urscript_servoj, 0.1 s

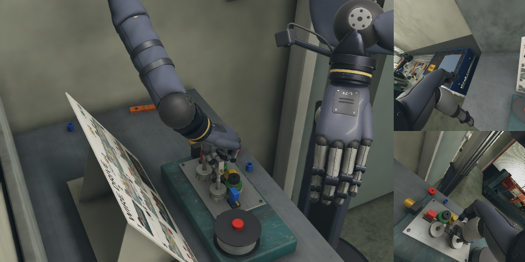R joints 49 73 -90 112 105 -63 -107, 266 -286 996, -1 2 -100, -66 76 2, 2, tips 16 35 124, 16 59 125, 7 45 63, -10 43 56, -22 42 51. L joints 94 7 -94 101 -123 89 -85, 503 -78 1239, 0 0 -100, -100 0 0, 96, tips 15 12 123, 21 -106 124, 4 -106 125, -13 -107 122, -28 -104 102. Torso joints 931. Camera 1074 -126 1739, -76 -20 -62, -26 97 0
servoj([0.8546, 1.2814, -1.5701, 1.9514, 1.8409, -1.0964, -1.8632]) # right
rq_move(251) # right
set_thumb([0.016, 0.035, 0.124]) # right
set_index([0.016, 0.059, 0.125]) # right
set_middle([0.007, 0.045, 0.063]) # right
set_ring([-0.010, 0.043, 0.056]) # right
set_little([-0.022, 0.042, 0.051]) # right
servoj([1.6442, 0.1279, -1.6358, 1.7701, -2.1545, 1.5563, -1.4758]) # left
rq_move(0) # left
set_thumb([0.015, 0.012, 0.123]) # left
set_index([0.021, -0.106, 0.124]) # left
set_middle([0.004, -0.106, 0.125]) # left
set_ring([-0.013, -0.107, 0.122]) # left
set_little([-0.028, -0.104, 0.102]) # left
set_torso([0.931])

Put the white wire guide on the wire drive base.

servoj([0.8456, 1.2742, -1.5726, 1.9411, 1.8390, -1.0892, -1.8704]) # right
rq_move(254) # right
set_thumb([0.018, 0.050, 0.119]) # right
set_index([0.018, 0.044, 0.121]) # right
set_middle([0.006, 0.045, 0.062]) # right
set_ring([-0.011, 0.043, 0.056]) # right
set_little([-0.021, 0.041, 0.052]) # right
